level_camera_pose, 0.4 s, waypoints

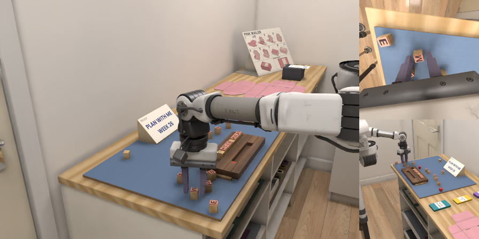R 27 462 706, 0 100 0, -98 0 18, 31. Base. Camera 498, -1 36 93, 100 2 0
R507616426500600500402500518031 B500500500

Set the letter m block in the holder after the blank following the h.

R507615426500600500401500517002
